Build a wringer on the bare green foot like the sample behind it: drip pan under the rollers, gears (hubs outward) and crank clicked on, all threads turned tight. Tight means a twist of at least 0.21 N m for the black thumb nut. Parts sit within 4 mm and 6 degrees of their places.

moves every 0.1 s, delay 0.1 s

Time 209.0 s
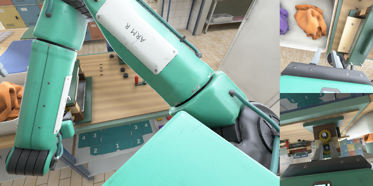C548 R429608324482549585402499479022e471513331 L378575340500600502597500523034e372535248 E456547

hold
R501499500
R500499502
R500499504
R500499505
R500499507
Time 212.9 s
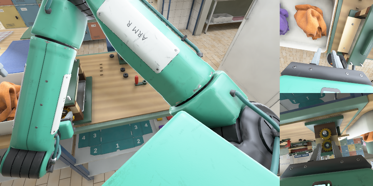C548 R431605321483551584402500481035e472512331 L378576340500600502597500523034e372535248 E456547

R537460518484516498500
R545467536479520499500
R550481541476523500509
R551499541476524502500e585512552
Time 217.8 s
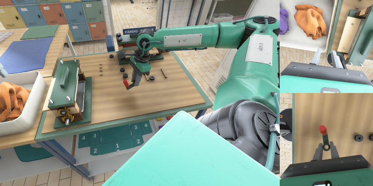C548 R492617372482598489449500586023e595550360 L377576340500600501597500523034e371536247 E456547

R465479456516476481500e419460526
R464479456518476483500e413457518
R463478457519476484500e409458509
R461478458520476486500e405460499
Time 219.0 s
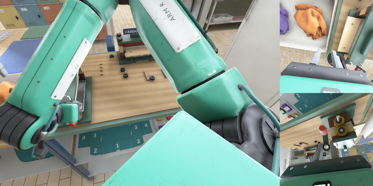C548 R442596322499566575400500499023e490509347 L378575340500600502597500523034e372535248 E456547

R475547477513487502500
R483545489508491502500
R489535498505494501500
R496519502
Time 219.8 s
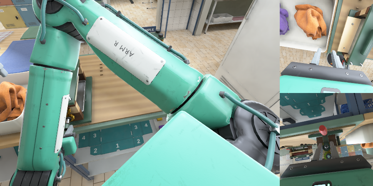C548 R431617315482550585402500479023e463524329 L378575340500600502597500523034e372535248 E456547

hold
hold
R502500501
hold
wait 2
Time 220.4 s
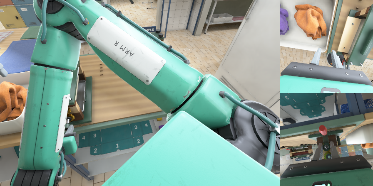C548 R431617315482550584402500479023e464524329 L378575340500600502597500523034e372535248 E456547

R501499500
R501499502
R501500504501499500500
R501500505
R501499504
R500499504
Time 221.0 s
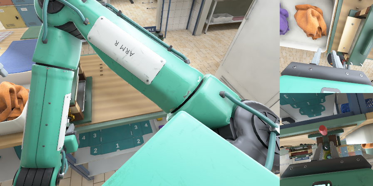C548 R431617316481550585402500478023e464523330 L378575340500600502597500523034e372535248 E456547

R500499504
R500499505
R500499505
R500499505
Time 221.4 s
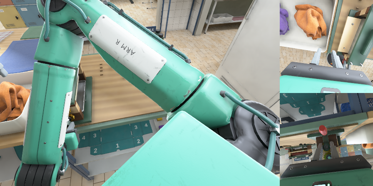C548 R431617318481550585402500478023e465523331 L378575340500600502597500523034e372535248 E456547

R500499504
R500499504
R500499504
R500499505
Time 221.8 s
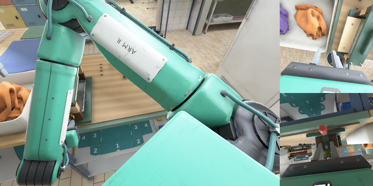C548 R430617320481550585402500478023e466523332 L378575340500600502597500523034e372535248 E456547

R500499504
hold
hold
hold
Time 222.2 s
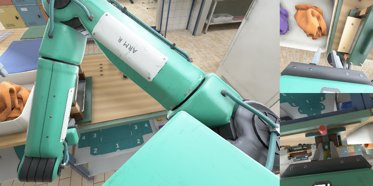C548 R430617322481550585402500478023e467522333 L378575340500600502597500523034e372535248 E456547

R501499501
R500499503
R500499504
R500499505
R499499507
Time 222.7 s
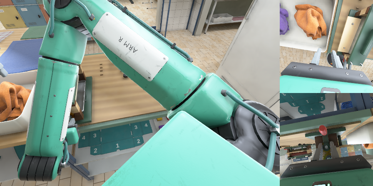C547 R430617323481550585402500478023e467522333 L378575340500600502597500523034e372535248 E456547

R499499508
R498499510
R498499512
R498499513
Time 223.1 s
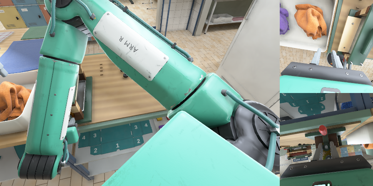C547 R429617323481551584402501478023e467522334 L378575341500600502597500523034e372536249 E456547

R501499501
R501499500501500501500
hold
hold
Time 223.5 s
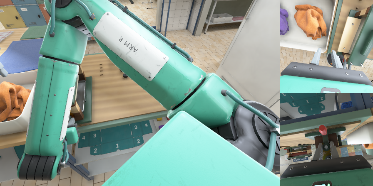C548 R430617323481550584402500478023e467522333 L378576341500600501597500523034e372536248 E456547

hold
hold
R502499497501500501500
R503499494
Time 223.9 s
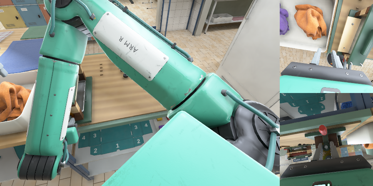C548 R430617323481550584402500478023e467522333 L378575340500600502597500523034e372535248 E456547

R503499492
R503499492
hold
hold
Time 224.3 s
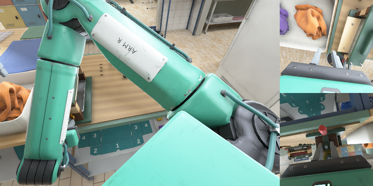C548 R430617321481550585402500478023e466523332 L378576340500600502597500523034e372535248 E456547

hold
R500499500
R499499503
R499499504
hold
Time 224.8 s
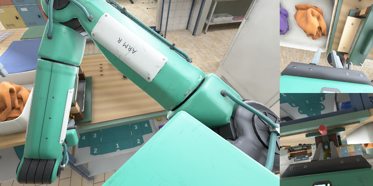C548 R430617322481550585402500479023e466523332 L378575340500600502597500523034e372535248 E456547

hold
hold
R501499500500499500512
hold
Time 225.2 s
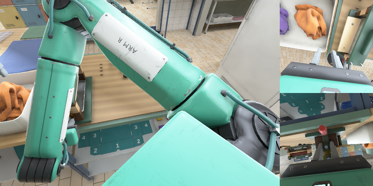C548 R430617322481550585402500479023e466523332 L378575340500600502597500523034e372535248 E456547

hold
hold
R502497497500501500500
R505488486500502500500
R510475477499505500500
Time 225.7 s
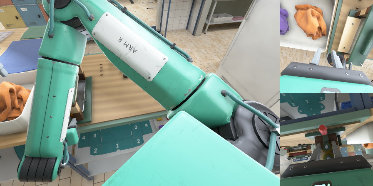C548 R430617322481550585402500478035e467522332 L378576340500600502597500523034e372535248 E456547

R516459488497515500500e513474499
R521448507494526499500e527456501
R523445521492534500500e537447501
R523448525491537502514e540459509
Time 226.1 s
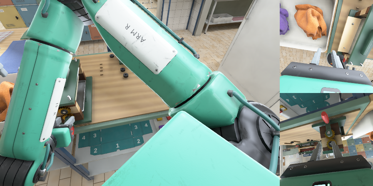C547 R434605317493552585400499492035e472511331 L378575340500600502597500523034e372535248 E456547

R524459527491540503500e538474516
R523474527491541504500e531483515
R522492527491542505500e525496519
R521506525492542507500e522510527
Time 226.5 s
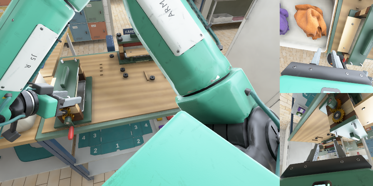C548 R444586328539565566414499551049e487498335 L378575340500600502597500523034e372536248 E456547

R520514525494541508500
R519515525495541508500e526523537
R518514524496541509500
R517514525497541510500
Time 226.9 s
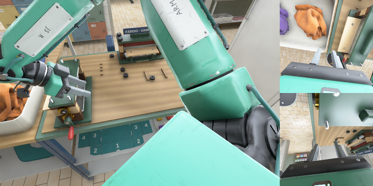C548 R453590339560575528458499591049e498503347 L378575340500600502597500523034e372535248 E456547

R514513525499540510500
R513513525501540510500e539521527
R512513526502541510500e546529530
R512513526503540510500e549534529
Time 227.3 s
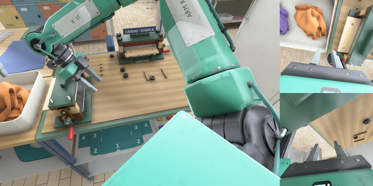C548 R459596349554584491517499599049e514510360 L378575340500600502597500523034e372535248 E456547

R512512528505541509500e549530523
R511512528506541508500e548530518
R510512529507541507500e545526513
R510512530508541506500e543526509
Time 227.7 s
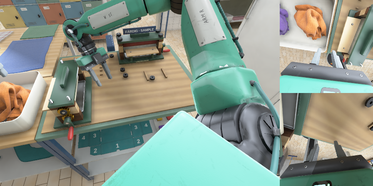C548 R463602361530591471569500572049e535523369 L378575340499600502597500523034e372535247 E456547

R510511531509541505500e539520505
R511512533510541504500
R511511532510540502500e529512500
R512512533510541500500e525515500
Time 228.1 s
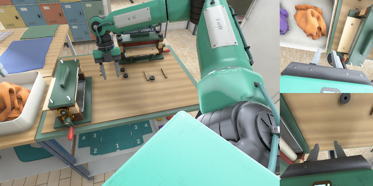C548 R467607375506596472598500522049e552531371 L378575340499600502597500523034e371535247 E456547

R513512534510542499500e520515500
R514511535510542498500e516513500
R514511534510541496500
R515511533509540495500
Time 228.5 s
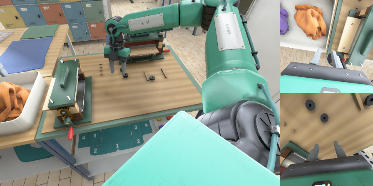C548 R473613389495599486593500463049e563536371 L378575340500600502597500523034e371535247 E456547

R514510530507538494500e499509502
R512508525506532495500e496511503
R508505515504520497500e496506502
hold
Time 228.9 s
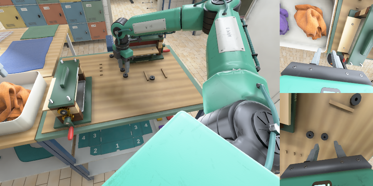C548 R478617401498600498565500424049e565539372 L378576340499600502597500523034e371536247 E456547

hold
hold
hold
hold
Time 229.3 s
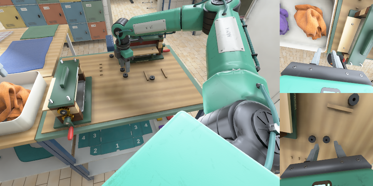C548 R480618404499600500555501417049e565539371 L378575340499600502597500523034e371535247 E456547

R499499498
hold
hold
hold
R500514498499500499500
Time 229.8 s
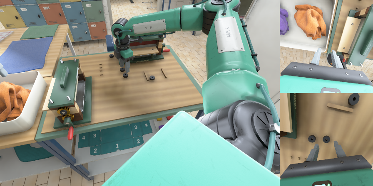C548 R479618404499600500556501417049e564539371 L378575340499600502597500523034e371535247 E456547

R500528498
R500532498
R500524498
R500514498
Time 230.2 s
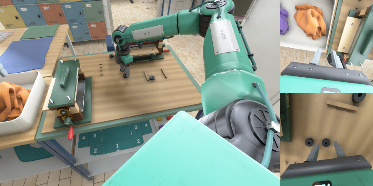C548 R479627403500600499556499417049e562542372 L378575340500600502597500523034e371535247 E456547

R500505498
hold
hold
R500499499500500500460
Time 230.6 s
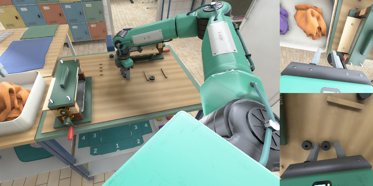C548 R479631403500600499556499417049e562544373 L378575340499600502597500523034e371535247 E456547

R500499499500500500460
R500499499500500500461
hold
hold
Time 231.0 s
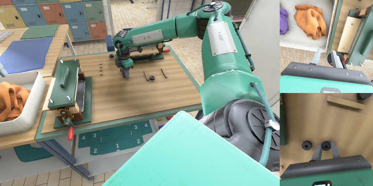C548 R479631403500600499556499417028e561544373 L378575340499600502597500523034e371535247 E456547

hold
R497482494
R492466488501499500500e498485498
R481459474501498500500
R471464461500498500500
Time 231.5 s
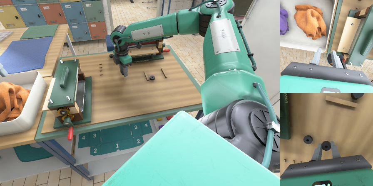C548 R477623400500600500556500417028e562541372 L378575340499600501597500523034e371535247 E456547

R465467453500498500500
R464469453500498500500
R465470453499497500500e468480499
R465469453499497500500
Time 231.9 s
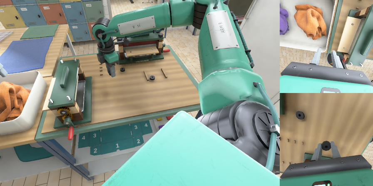C548 R463609382500600500559500419028e555534372 L378575340500600502597500523034e372535247 E456547

R465469452500497500500
R464469452500498500500
R464470453500498500500
R464470453499497500500e459480490
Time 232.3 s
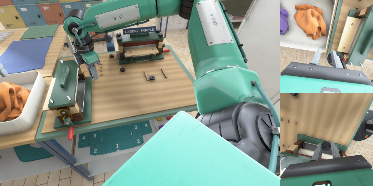C548 R448597363500600500561500421028e541526371 L378575340499600502597500523034e372535248 E456547

R464470453499497500500
R464473452500498500500
R463483450500498500500
R463495450500497500500
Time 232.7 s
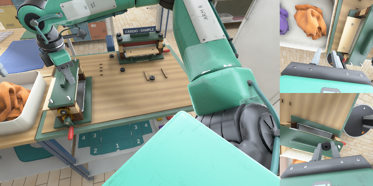C548 R432586344501600500564500423028e524517366 L378575340500600502597500523034e372535248 E456547

R469507458
R477513469500498501500
R488510483
R497503494
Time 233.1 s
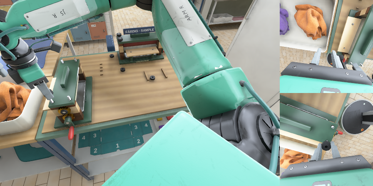C548 R421589329501600500567500426028e507516360 L378575340500600502597500523034e372535248 E456547

hold
hold
hold
hold
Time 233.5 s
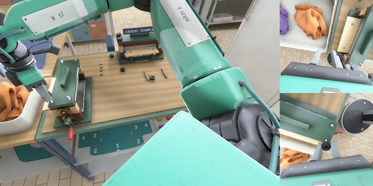C548 R420589328500600500567500426028e505516360 L378575340500600502597500523034e372535248 E456547

hold
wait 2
R502500500
R502503500
R501504500
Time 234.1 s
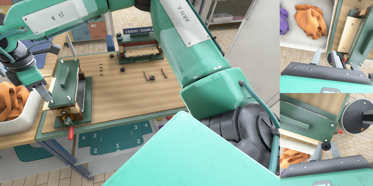C548 R420589329500600500567500426028e506516360 L378575340500600502597500523034e372535248 E456547

R501505500
R501504499
R501505499
R501505499
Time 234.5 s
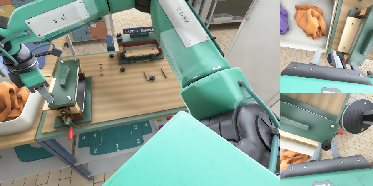C548 R420591329500600500567500426028e506517360 L378575340500600502597500523034e372535248 E456547

R501505499
R501506500500500500500
R501506500
R501505500
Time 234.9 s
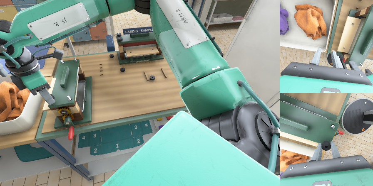C548 R420593329500600500567500426028e505518361 L378575340500600502597500523034e372535248 E456547

R501505500
R501504500
hold
R501499499
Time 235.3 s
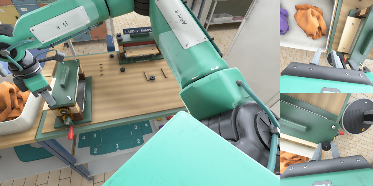C548 R420595329500600500567500426027e505519361 L378575340500600502597500523034e372535248 E456547

hold
hold
hold
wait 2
R501499499500500500513
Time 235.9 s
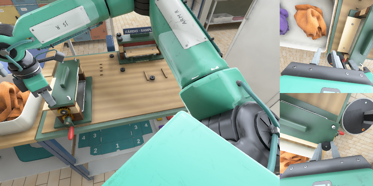C548 R420595329500600500567500426027e505519361 L378575340500600502597500523034e372535248 E456547

hold
hold
hold
R501492501
R502475505501500500500
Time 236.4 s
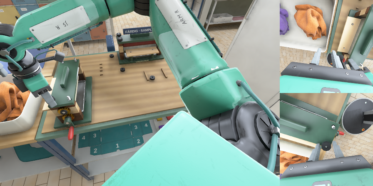C548 R420595329500600499567499426040e505519361 L378575340500600502597500523034e372535248 E456547

R505466517502498498500
R512474540505496495500
R516487560507495493500 L505500498500496500510
R518495569509494492500 L515502496500484500500
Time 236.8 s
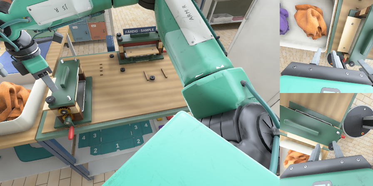C548 R423585340504600504570500428040e509515361 L378575340500600502597500523034e372535248 E456547

R518498571509493492508 L526504492500473500500
R518502569509494492500 L533504489500466500500
R518507569510494492500 L536504487500462499500e499497497
R517512568510494492500 L537505488500461499500e501494499
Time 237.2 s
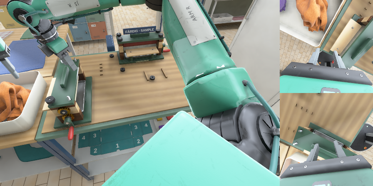C548 R431585369515598516576499435048e514517363 L389577337499600501581500559044e371536246 E456547

R516517567510494493500 L537506488500460499500
R516522565510494494500e497513505 L537505488500460500500
R516527564510493494500 L537505488500460500500
R515530562510494494500 L537505488501461499500
